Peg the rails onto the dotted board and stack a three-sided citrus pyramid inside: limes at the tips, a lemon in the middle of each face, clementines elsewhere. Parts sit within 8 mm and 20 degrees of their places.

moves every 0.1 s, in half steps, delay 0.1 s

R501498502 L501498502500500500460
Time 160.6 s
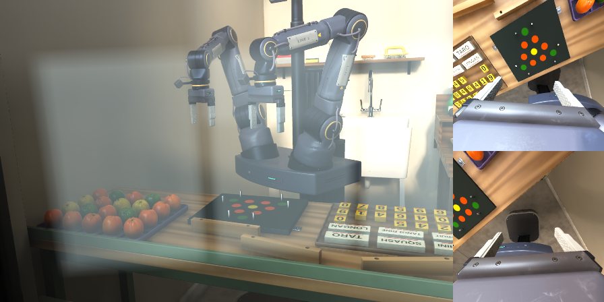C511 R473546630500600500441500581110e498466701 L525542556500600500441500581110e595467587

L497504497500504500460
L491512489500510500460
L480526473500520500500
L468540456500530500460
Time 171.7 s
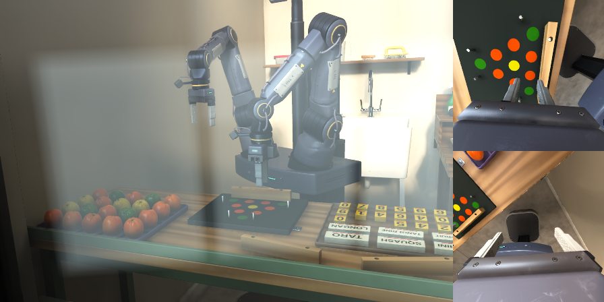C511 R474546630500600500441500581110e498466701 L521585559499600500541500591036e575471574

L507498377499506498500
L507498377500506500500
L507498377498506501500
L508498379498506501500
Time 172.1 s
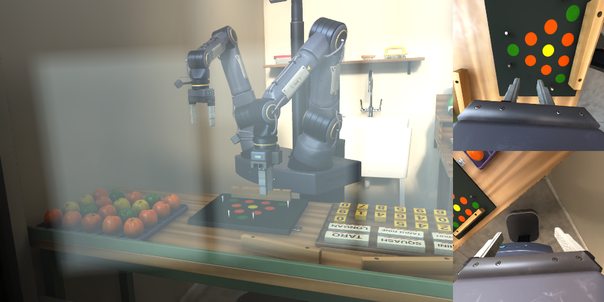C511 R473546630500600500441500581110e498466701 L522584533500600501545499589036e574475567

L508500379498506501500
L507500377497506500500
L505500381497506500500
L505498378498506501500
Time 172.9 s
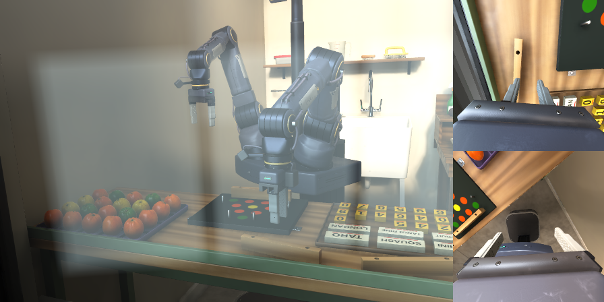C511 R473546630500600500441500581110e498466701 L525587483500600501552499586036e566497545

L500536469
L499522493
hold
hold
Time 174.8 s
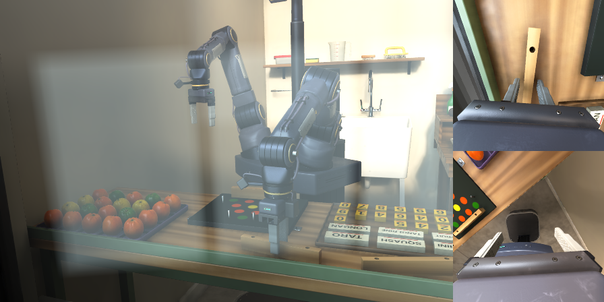C511 R473546630500600500441500581110e498466701 L523601477500600500553500585036e561510538

hold
hold
hold
hold
L500476503
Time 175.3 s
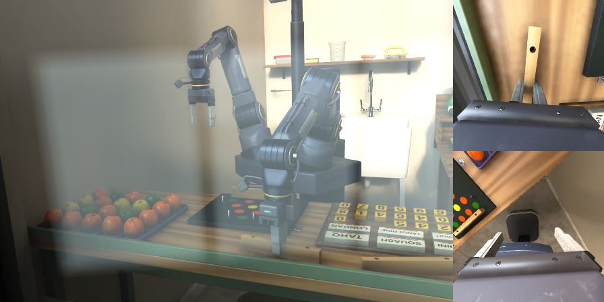C511 R473546630500600500441500581110e498466701 L523603477500600500553500585017e561510538

L500454503500498500500
L500426506500488500500
L502414514500472500500
L501418538500456500500
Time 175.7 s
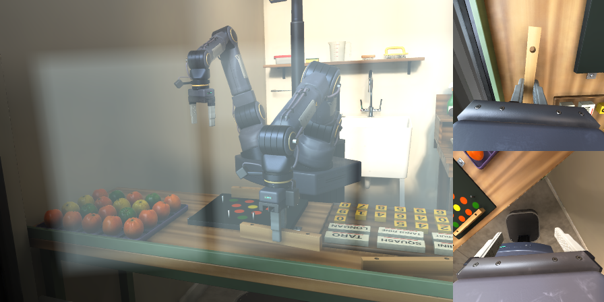C511 R474546630500600500441500581110e498466701 L523592478500600500547500588017e562506540

L503434566500444500500
L503458594500440500500
L504476614500440500500
L505492624503440500500
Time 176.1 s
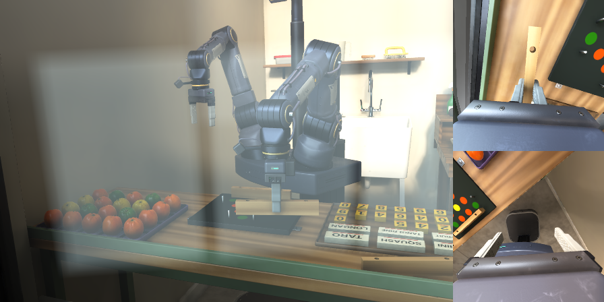C511 R474546630500600500441500581110e498466701 L524581492499600499510501599017e565492549

L505496627503440500500
L506500628502440499500
L506500625502444499500
L505508618502444499500
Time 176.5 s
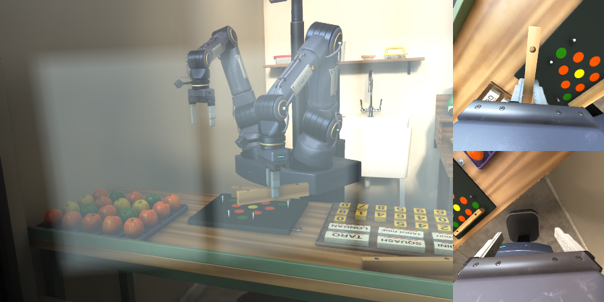C511 R473546630500600500441500581110e498466701 L525580518500600499468501595017e570478563

L504516604500448500500
L504526573500462500500
L502528540501480502500
L501520517503492500500
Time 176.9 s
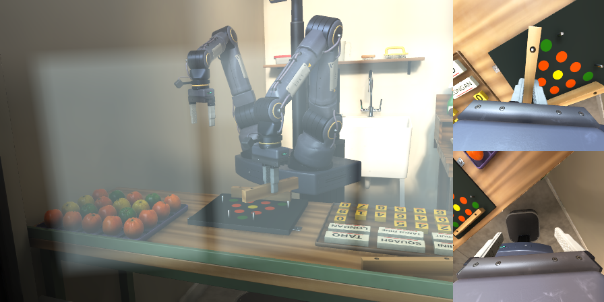C511 R473546630500600500441500581110e498466701 L525585536500600499440500580017e572473572

hold
hold
hold
hold
L500512500
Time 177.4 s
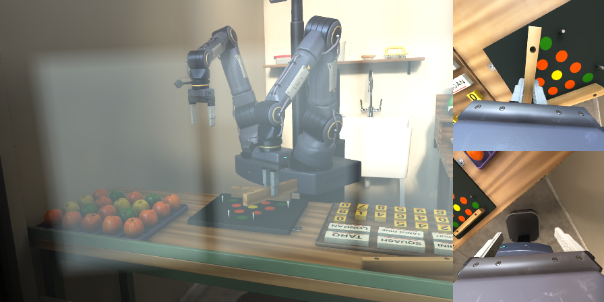C511 R473546630500600500441500581110e498466701 L525586538500600500439500579017e571473571

L502526499497498500500
L503528500
L501520502
L501516502
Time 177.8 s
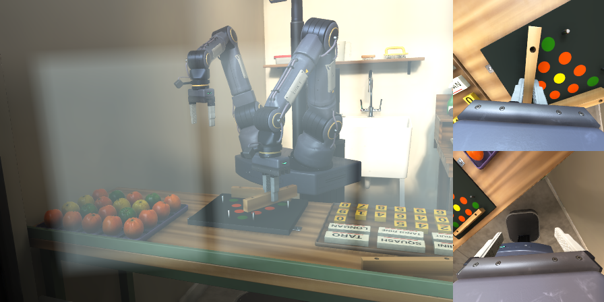C511 R473546630500600500441500581110e498466701 L525591537500600499438500578017e569474569

L501516502
L501518502
L501520502
L501524502
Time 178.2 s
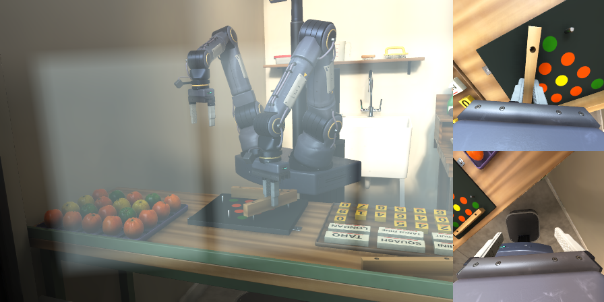C511 R473546630500600500441500581110e498466701 L525595537500600499438500579018e566476568

L501528502
L501530502
L503528500
L503520500
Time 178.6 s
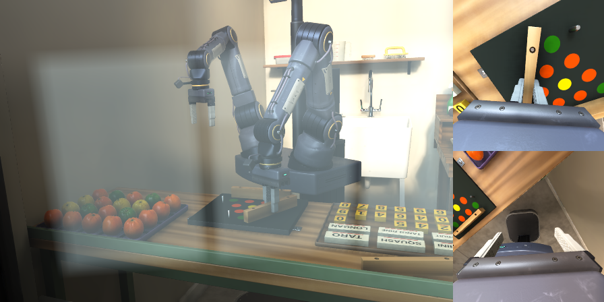C511 R473546630500600500441500581110e498466701 L525599537500600499438500579018e564478566

hold
hold
hold
L504508502
L504502502502500499518
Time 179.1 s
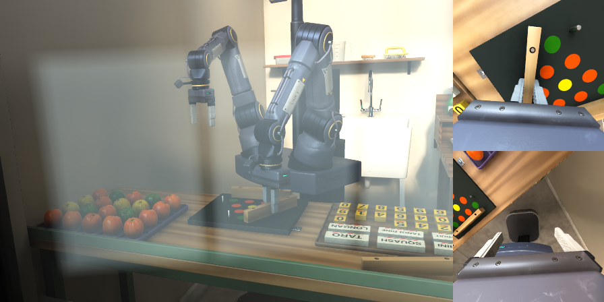C511 R473546630500600500441500581110e498466701 L525599537499600499438500579018e563478565

L504500502
hold
hold
L501498502
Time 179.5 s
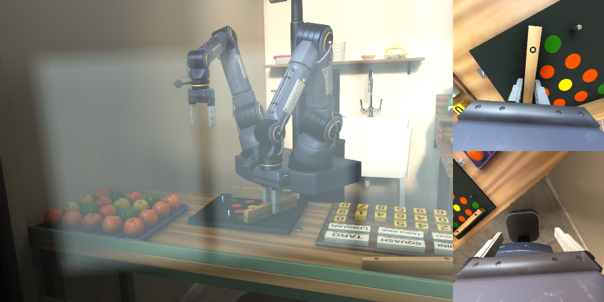C511 R473546630500600500441500581110e498466701 L525600537500600500438500578031e564478565

hold
L498494501
L502480499498488501500
L505460496498472504500
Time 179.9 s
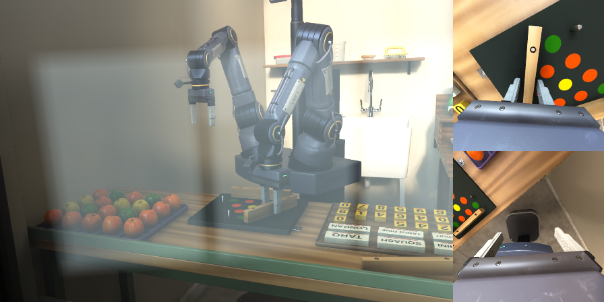C511 R473546630500600500441500581110e498466701 L525599537500600500438500578036e564478565

L514444486498456504500
L522438471498444507500
L534448450498438507500
L547464437498438507500
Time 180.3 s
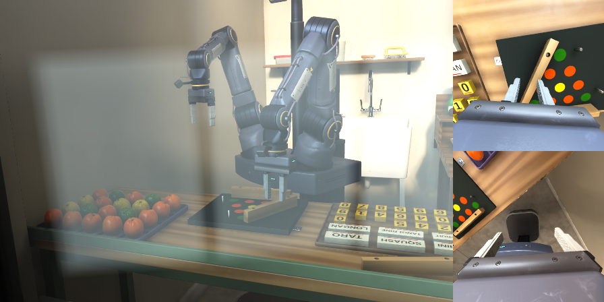C511 R473546630500600500441500581110e498466701 L529588532496600497415498553036e570474571

L556480424498438507500
L563490416498438507500
L568498409498436507500
L568500409498438507500
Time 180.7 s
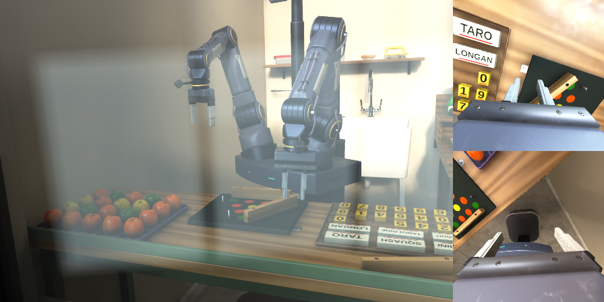C511 R473546630500600500441500581110e498466701 L539584518493600495401494516036e575473570

L569498408498438507500
L568498409498438507500
L568498409495436507500
L568498409495436507500
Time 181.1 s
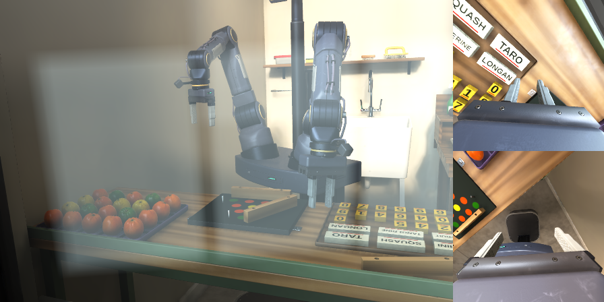C511 R473546630500600500441500581110e498466701 L554584497492599490406489467036e574477564

L569498408498436507500
L568498409498438507500
L568498409495438507500
L567496412495438507500
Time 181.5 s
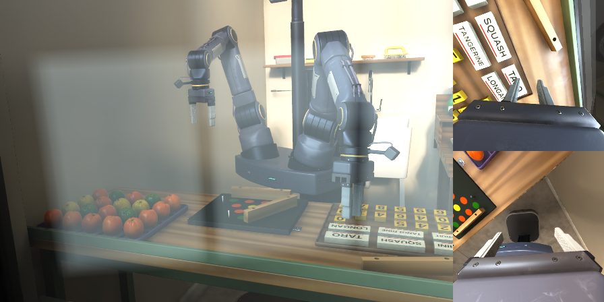C511 R473546630500600500441500581110e498466701 L568584477493599485432484429036e573485555

L570498410498438507500
L569504411498440507500
L562516419497442505500
L550526435497448505500
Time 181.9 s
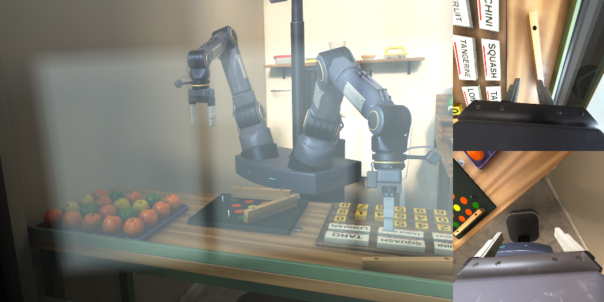C511 R474546630500600500441500581110e498466701 L583585458496598481470481407036e573497544

L533534459498466504500
L519536479497486503500
L505522493
L501506502
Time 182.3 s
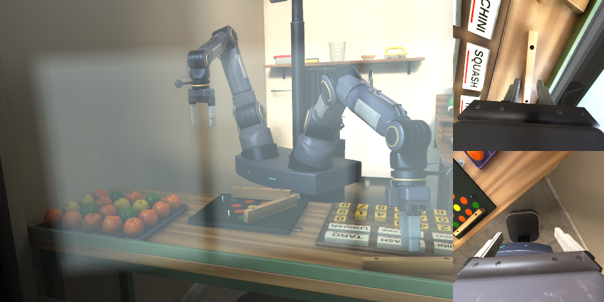C511 R474546630500600500441500581110e498466701 L589592450497598479490479403036e575510536

hold
hold
hold
L501508502
L501520502
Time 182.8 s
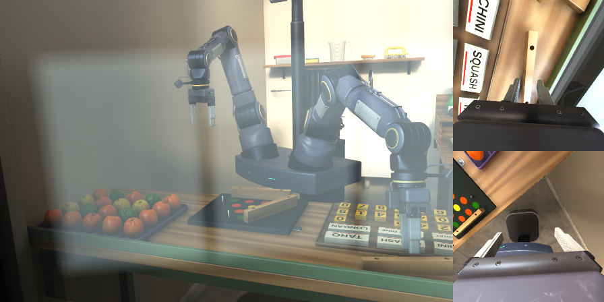C511 R474546630500600500441500581110e498466701 L589593450497598479490479403036e575510536

L502530499
L500532497500498500464
L499530496
L500522497
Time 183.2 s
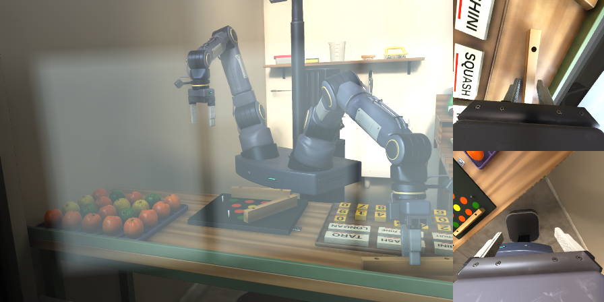C511 R474546630500600500441500581110e498466701 L589600449498598479490479403036e576514534

L500512500
hold
hold
hold
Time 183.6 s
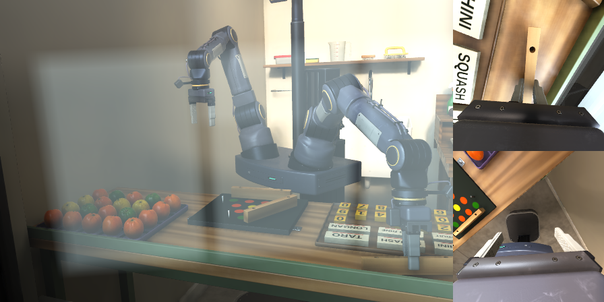C511 R474546630500600500441500581110e498466701 L589602449498598479491479403017e576516533

L500480503
L498458504502502499500
L495422507502510499500
L487404516502518499500
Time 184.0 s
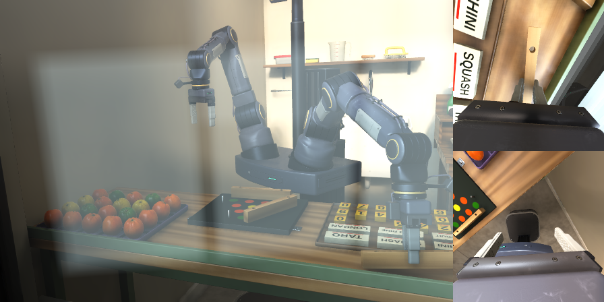C511 R474546630500600500441500581110e498466701 L588597449498598479489479403017e576514534

L467408541502528496500
L440434566505534496500
L423462583505534496500
L418484589505532496500
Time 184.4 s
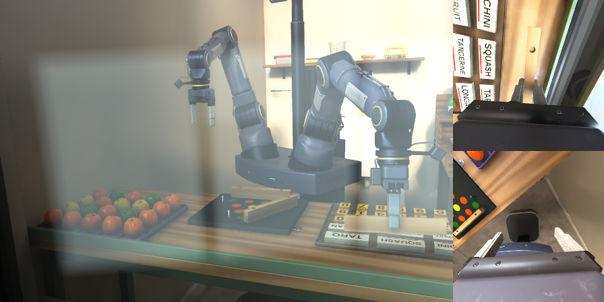C511 R473546630500600500441500581110e498466701 L580581458496598482469481407017e573500541

L415496595505532496500
L415498595505530496500
L415498592505530496500
L417498591505530496500
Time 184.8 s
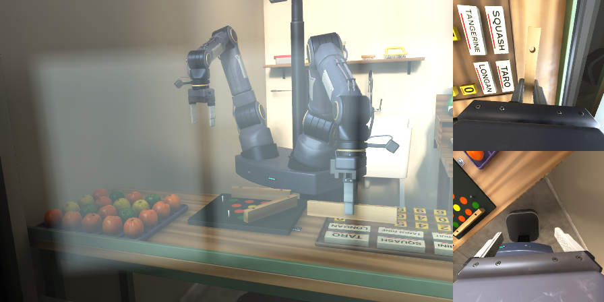C511 R473546630500600500441500581110e498466701 L562580477495599485449485415017e568487554

L415498592505530496500
L415498592505530496500
L415498592505532496500
L417496591505530496500
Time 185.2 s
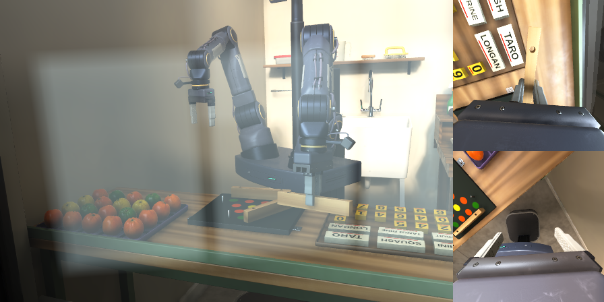C511 R473546630500600500441500581110e498466701 L544580495496599489431489428017e565479564

L417498591505530496500
L415498592505530496500
L417498591505530496500
L415498592505532496500
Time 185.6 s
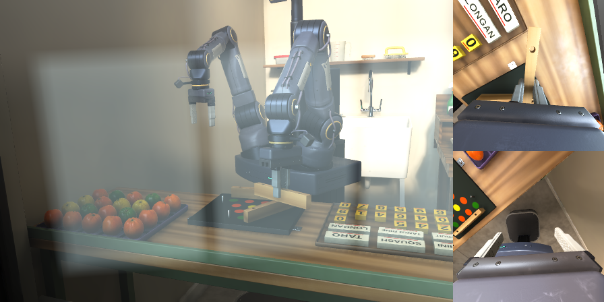C511 R473546630500600500441500581110e498466701 L527580514497600493417493445017e562475571

L415498592505532496500
L418498589504530499500
L417500593504530499500
L420502591505528496500
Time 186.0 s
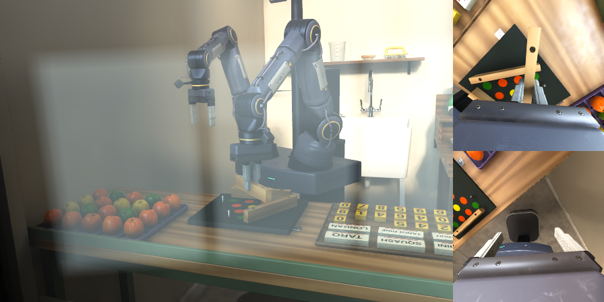C511 R473546630500600500441500581110e498466701 L509580532498600496406497465017e557473576

L423508586505528496500
L431518573503526497500
L453526553502518499500
L473530530502510499500
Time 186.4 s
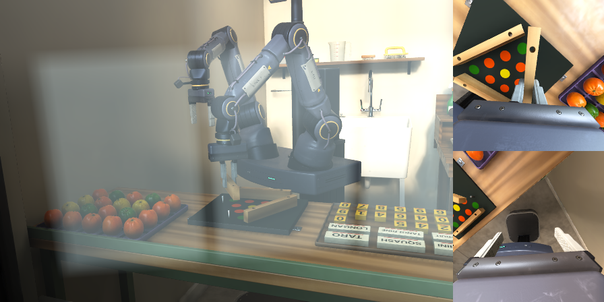C511 R473546630500600500441500581110e498466701 L494583549500600499401500483017e548475580

L491518511
L500506503501502502500
hold
hold
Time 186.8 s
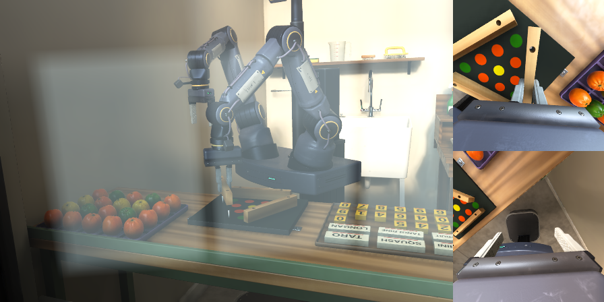C511 R473546630500600500441500581110e498466701 L492586551500600500401500486017e544477581

hold
hold
hold
L502500499
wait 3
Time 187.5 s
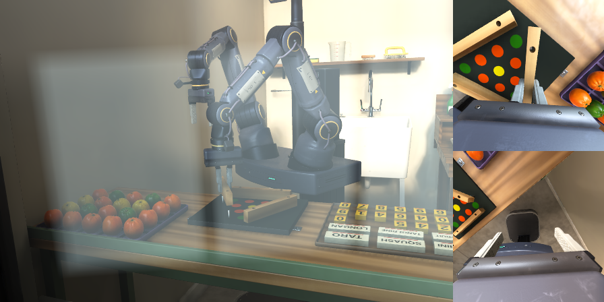C511 R473546630500600500441500581110e498466701 L492587551500600500401500486017e544477580

L504510502
L504522502
L504526502
L501520502
L501516502
